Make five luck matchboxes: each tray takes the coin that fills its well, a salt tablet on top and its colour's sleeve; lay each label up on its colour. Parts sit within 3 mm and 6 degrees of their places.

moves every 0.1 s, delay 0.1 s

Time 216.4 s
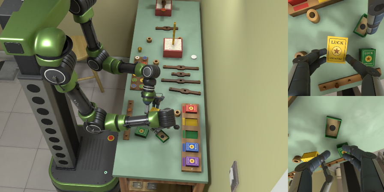C551 R522848479470594516444496417030t500476645i512523647m488524646e447817469 L523856516520598493459502409043t500531645i512470647m488470646e444819575

R443472464492509495500t500503499i500497499m500498499 L565499491500486499500
R424484485493506495500t500499500i500499500m500499500 L564500486500485499500
R413495506495501496500 L563501484500484499500
R411502521496498496500t500498501i500501501m500501501 L562502482500484499500
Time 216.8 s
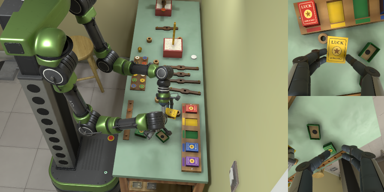C551 R507841470476596511437494422028t500477645i512522646m488522646e428821471 L541856513522598496471502404043t500531645i512471646m488471647e459814568

R413508532497494497500i500501500 L557503484499485499500
R416512539498491497500 L550504486500487499500
R420515545498488498500 L538505490500489499500
R424517549498485498500 L527504493500492499500
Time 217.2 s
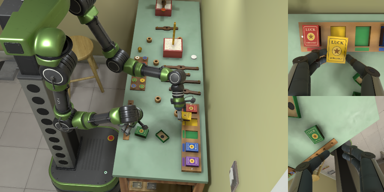C551 R480844480480598507442493419030t500476646i512523647m488523647e398818477 L559858508522598499487502401043t500531645i512471646m488471647e472807562

R432518553497481498500 L516503496
R441520555497478497500
R456522560498472497500
R473525566499464496500
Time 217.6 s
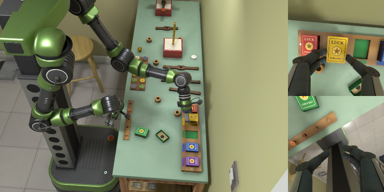C551 R460850496482598499459491409031t500476646i512523646m488523647e380811463 L564859507523597500492502400043t500531645i512471646m488471647e475805561

R499525568501457496500
R526523565504453495500
R549519556507454494500
R565515545509457493500
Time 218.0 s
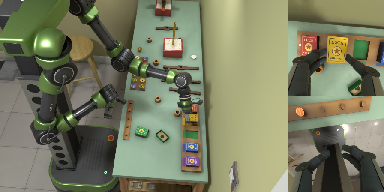C551 R460858515489599492502492400031t500476646i512523646m488523647e398817459 L565859506523597500492502400043t500531645i512471646m488471647e475805561

R565511532509465493500
R556507521508473493500
R538504511505483494500
R521502505503490496500
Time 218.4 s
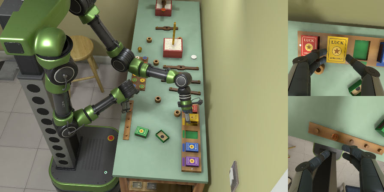C551 R479862526497600498539499408031t500476646i512523646m488523647e414821470 L565859507523597500492502400043t500531645i512471646m488471647e475805561

hold
hold
hold
hold
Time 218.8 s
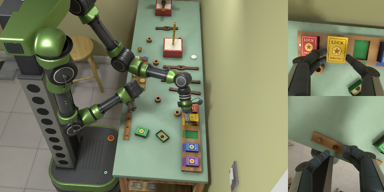C551 R483862526500600500544500410031t500476646i512523646m488523647e416821471 L565859507523597500492502400043t500531645i512471646m488471647e475805561

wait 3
R499500500 L499498499
hold
hold
R499500500 L499499500
hold
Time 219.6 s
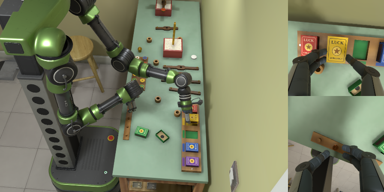C551 R483862526500600500544500410031t500476646i512523646m488523647e416821471 L565859506523597500492502400043t500531645i512471646m488471647e475805561

hold
R499506501500501500500t500505500i500495500m500494500 L499509501499500501500
R499513501 L499517502499500503500
R499515501t500505500m500494500 L499520502
R499512501t500505500i500495500m500494500 L499517502
R500507501t500505500i500495500m500494500 L499511501
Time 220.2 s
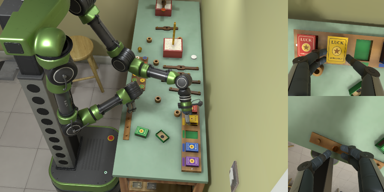C551 R483866526500600500543500410021t500481646i512519646m488518647e415821470 L565863507520598500492501400043t500531645i512471646m488471647e476804561

Rt500505500i500495500m500494500
Rt500505500i500495500m500494500 L500501500
R499500500t500505500i500495500m500494500
Rt500505500i500495500m500494500
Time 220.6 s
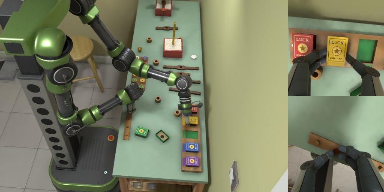C551 R483867527500600500543500410009t500486646i512513647m488511647e415821470 L565866507520598500492501400043t500531645i512471646m488471647e477804561

Rt500505500i500495500m500494500
Rt500505500i500495500
Rt500501500i500499500m500498499
Rt500505498i500496498m500495498 Lt500492499i500506499m500506499
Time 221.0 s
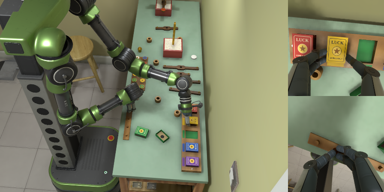C551 R483867527500600500543500410000t500491646i512509647m488506648e415821470 L565866507520598500492501400043t500531645i512471646m488471647e477804561

Rt500508496i500494497m500493496 L499500500t500497500i500502500m500502500
Rt500510495i500492496m500491496 L499501500t500501500i500499500m500499500
Lt500502500i500498500m500498500
L499499501t500503500i500497500m500496500
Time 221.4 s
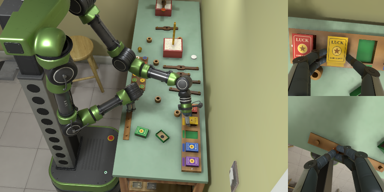C551 R483867527500600500543500410000t500492645i512510647m488503646e415821470 L565866506520598500492501400046t500533646i512469647m488470647e477804561

L499489501t500504500i500496500m500495500
L499479501t500504500i500496500m500493500
L499478500t500502500m500496500
hold
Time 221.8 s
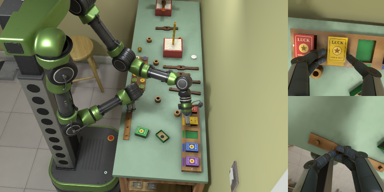C551 R483867527500600500543500410000t500492645i512509647m488503646e415821470 L565862507520598500492501400054t500537646i512466647m488465647e476804561

hold
hold
hold
R499493500 L501494512499495501500t500495500i500504500m500504500
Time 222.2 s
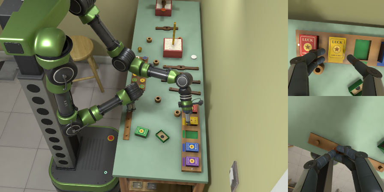C551 R483867527500600500543500410000t500492645i512509647m488503646e415821470 L565860507520598500492501400055t500537646i512465647m488464647e476804561

R499486500 L504489527498489501500i500505500m500505500
R499479501 L507487549497481502500t500495500m500505500
R499475501 L510488567495474503500t500497499i500502500m500502500
R499475501 L511491579495469503500t500493498i500505499m500505499
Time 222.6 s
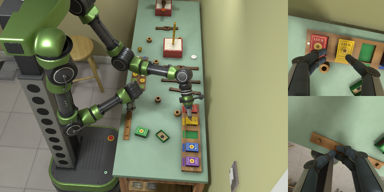C551 R483862526500600500543500410000t500492645i512509647m488503646e415821471 L567857518518598500508498400046t500532646i512469647m488469647e474807566

R499477501 L512495585494466504500t500499500i500501500m500501500
R499484500 L512498587495465504500m500501500
L512499587495465504500
L512500587496465503500
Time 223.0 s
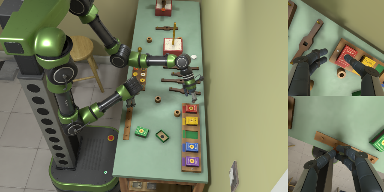C551 R483856527500600500543500410000t500492645i512509647m488503646e416821471 L571856545514599499544493410043t500530646i512471647m488470647e470810576

R500498500 L512501587496466503500t500501500
L512502587497466504500
L512501587497465504500
L512501587497465504500
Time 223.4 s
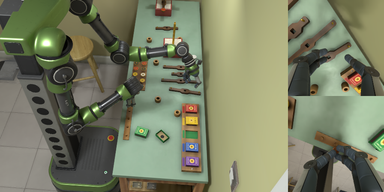C551 R483856527500600500543500410000t500492645i512509647m488503646e417821471 L575856572510600499574492433044t500531646i512471647m488470647e470811584

L512501586498465503500
L512501586498465503500
L512501586499465503500
L512501587499465504500
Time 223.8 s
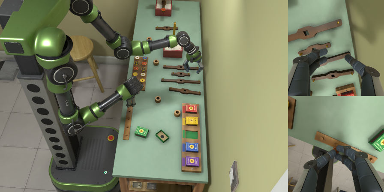C551 R483856527500600500543500410000t500492645i512509647m488503646e417821471 L579857599506600499594494465044t500531646i512471647m488470647e474808591

L512503586499465504500
L512506583500466504500
L511509578500469503500
L508512564501474502500
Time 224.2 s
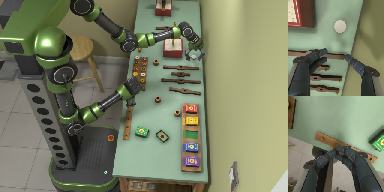C551 R483856527500600500543500410000t500492645i512509647m488503646e417821471 L583859625501600499600499502044t500531646i512471647m488470647e482802600

L505512547501481502500
L502509528501488501500
hold
hold
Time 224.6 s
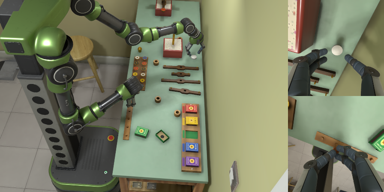C551 R483856527500600500543500410000t500492645i512509647m488503646e417821471 L585863638500600499598500519044t500531646i512471647m488470647e486797605

hold
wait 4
L499499498
hold
hold
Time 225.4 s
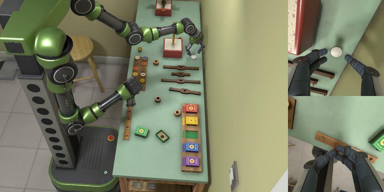C551 R483856527500600500543500410000t500492645i512509647m488503646e417821471 L585863638500600500598500519044t500531646i512471647m488470647e486797605

hold
L500507498t500495500i500504500m500504500
L500515498i500505500m500505500
L500517498t500495500i500505500
L499514499t500495500i500505500m500505500
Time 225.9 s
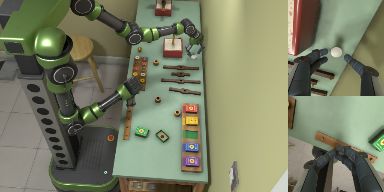C551 R483856527500600500543500410000t500492645i512509647m488503646e417821471 L585866637500600500598500519036t500527646i512474647m488473646e487796605

Lt500495500i500504500m500505500
Lt500496499m500502500
Lt500498500i500502500m500502500
Lt500497499i500502499m500502499
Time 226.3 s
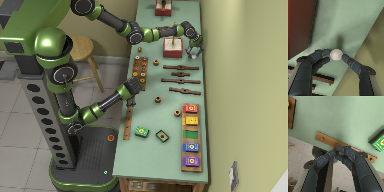C551 R483856527500600500543500410000t500492645i512509647m488503646e417821471 L585869637500600500598500519025t500521645i512479646m488479646e487796605

L499499499t500500501i500501500m500501500
hold
Lt500497500i500503500m500503500
Lt500494499i500504500m500504500
Lt500494499i500504500m500504500
Lt500495500i500504500m500504500
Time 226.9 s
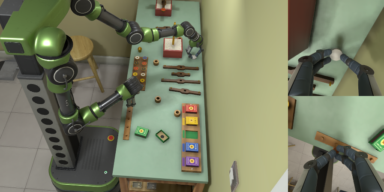C551 R483856527500600500543500410000t500492645i512509647m488503646e417821471 L585869637500600500598500519017t500516645i512483646m488482646e488796605

Lt500496500i500504500m500504500
Lt500496500i500504500m500504500
Lt500499500i500501500m500501500
Lt500495498i500504499m500504499
Lt500491496i500507497m500506497
Lm500507497
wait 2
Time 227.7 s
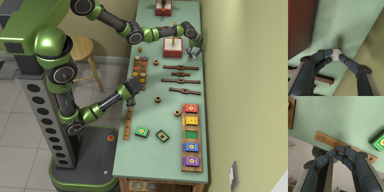C551 R483856527500600500543500410000t500492645i512509647m488503646e417821471 L585869637500600500598500519015t500515645i512484647m488483647e488796605

L499487499
L498475498500501500500
L493468493500505500500
L486470485500510500500
L475473473500518500500
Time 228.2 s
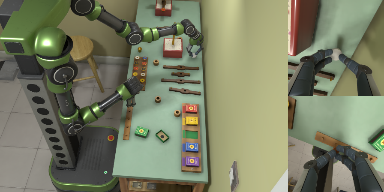C551 R483856527500600500543500410000t500492645i512509647m488503646e417821471 L584862637500600500599500517015t500515645i512484647m488483647e485799604

L466474462500524500500
L460478455500529500500
L458484454500530500500
L463492460500527500500
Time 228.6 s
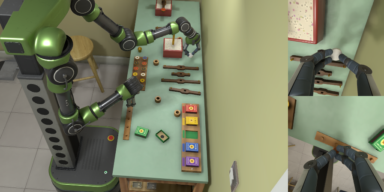C551 R483856527500600500543500410000t500492645i512509647m488503646e417821471 L573854624500600500599500488015t500515645i512484647m488483647e473808599

L471498468500521500500
L482501480499514500500
hold
hold
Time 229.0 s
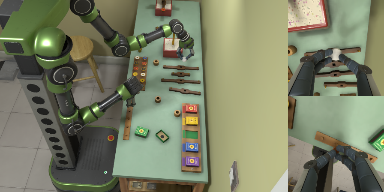C551 R483856527500600500543500410000t500492645i512509647m488503646e417821471 L566854616501600500595500470015t500515645i512484647m488483647e467812596

hold
hold
B500499500
B500492500
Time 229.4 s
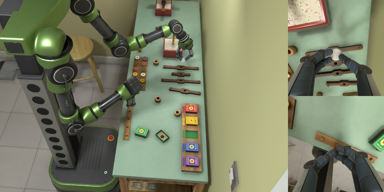C551 R483856527500600500543500410000t500492645i512509647m488503646e417821471 L565854616500600500595500469015t500515645i512484647m488483647e467812596

L499499499 B500480500
B499465499
B499452499
B499443499
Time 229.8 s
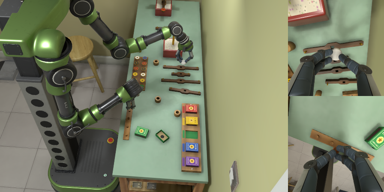C551 R482856518500600499543499410000t500492645i512509647m488503646e415821458 L565855606500600499595499469015t500515645i512484647m488483647e466812583

L499498497501500500500 B500438499
B499437499
B499441499
B499449499
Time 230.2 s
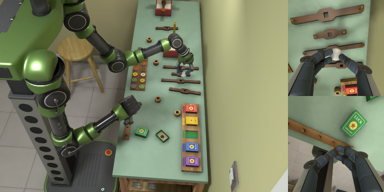C551 R480856490500600500543500410000t500492645i512509647m488503646e413821433 L563854579500600500595500468015t500515645i512484647m488483647e464812557

B500459499
B500472500
B500487500
hold
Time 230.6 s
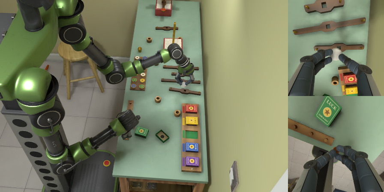C551 R479856474500600500543500410000t500492645i512509647m488503646e412821420 L562854562500600500595500468015t500515645i512484647m488483647e463811544

hold
hold
hold
hold
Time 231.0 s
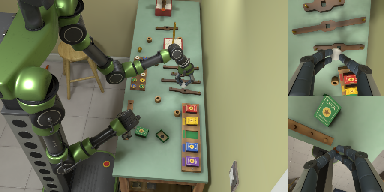C551 R479856476500600500543500410000t500492645i512509647m488503646e413821420 L562855564500600500595500468015t500515645i512484647m488483647e463811544

hold
hold
hold
hold
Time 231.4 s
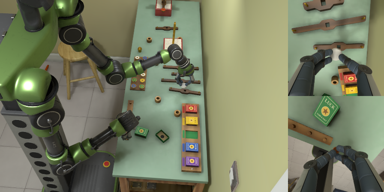C551 R479856475500600500543500410000t500492645i512509647m488503646e412821420 L562854563500600500595500468015t500515645i512484647m488483647e463812544

hold
hold
R511495501500498500500
R526492504500496500500
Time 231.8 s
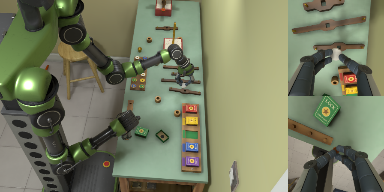C551 R479856475500600500543500410000t500492645i512509647m488503646e413821420 L562854563500600500595500468015t500515645i512484647m488483647e463812544

R549492509500492500500
R566496512500489500500
R578501514500487500500
R583505514500486500500
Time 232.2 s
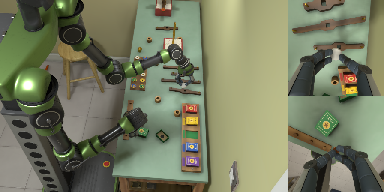C551 R494854478500600500550500414000t500492645i512509647m488503646e430820428 L562854563500600500595500468015t500515645i512484647m488483647e463811544

R581511514500487499500
R575515513500488499500
R561517510501490499500
R545517508501492499500
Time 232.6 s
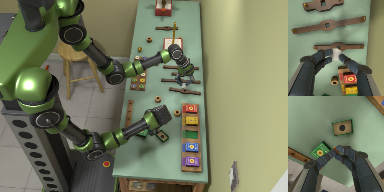C551 R519858482499600500562500421000t500492645i512509647m488503646e453812437 L562855564500600500595500468015t500515645i512484647m488483647e463812544

R526512504
hold
R504502500500499499500
R500500499
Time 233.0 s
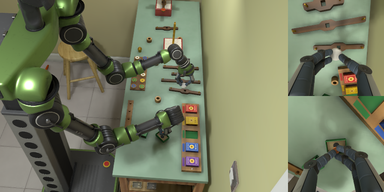C551 R528862484500600500566500425000t500492645i512509647m488503646e459809439 L562854564500600500595500468015t500515645i512484647m488483647e463812544

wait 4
R499499499
hold
hold
R499507498
R498514498
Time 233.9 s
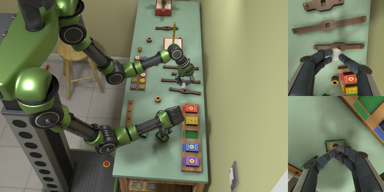C551 R529862484500600500566500425000t500492645i512509647m488503646e459809439 L562854564500600500595500468015t500515645i512484647m488483647e463812544

R498517498
R498514498
hold
R499504499
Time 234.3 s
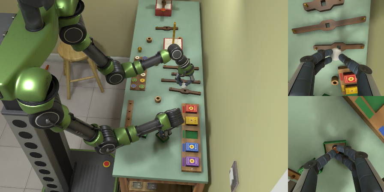C551 R528867484500600500566500425000t500492645i512509647m488503646e459809439 L562854564500600500595500468015t500515645i512484647m488483647e463812544

hold
hold
hold
R499499499500501500500t500509496i500492497m500495498
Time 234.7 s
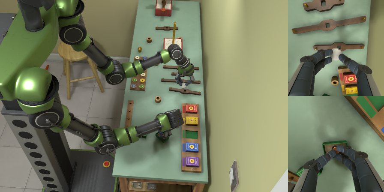C551 R528868484500600500566500425000t500492645i512509647m488503646e459809439 L562854564500600500595500468015t500515645i512484647m488483647e463812544

R499499499500502500500t500506497i500494498m500498499
Rt500500499i500499499m500504500
R499498499t500496500i500502500m500509501
R499490499500500500500t500495501i500502500m500510501
R499483499500499500500t500495501i500503500m500508501
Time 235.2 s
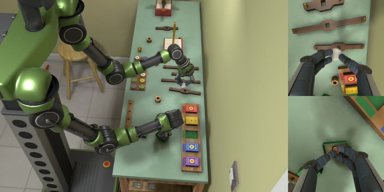C551 R528867483500600500565500424002t500490645i512510647m488507646e459809439 L562854564500600500595500468015t500515645i512484647m488483647e463812544

R499483499t500498500i500502500m500503500
R499489499500499500500i500501500
hold
hold
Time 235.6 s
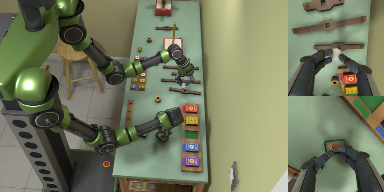C551 R528863483500600500566500425008t500487645i512512647m488512646e459809439 L562854564500600500595500468015t500515645i512484647m488483647e463812544

hold
hold
R499498501t500491500i500509500m500509500
R499497502t500482500i500517500m500517500
Rt500475500i500524500m500524500
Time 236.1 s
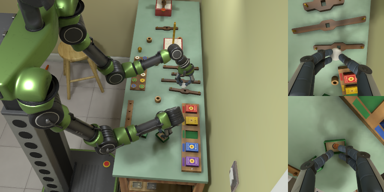C551 R528863484500600500566500425021t500480645i512519647m488518646e459809439 L562854564500600500595500468015t500515645i512484647m488483647e463812544

Rt500473500i500527500m500528500
Rt500476500i500525500m500526500
hold
Rt500491500
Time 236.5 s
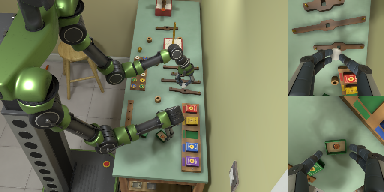C551 R528862484500600500566500425079t500451646i512547647m488548647e459809439 L562854564500600500595500468015t500515645i512484647m488483647e463812544

Rm500503500
R500501499t500505500i500497500m500496500
R500510499t500505500
R499520499i500496500
R499523499t500504500i500496500m500495500
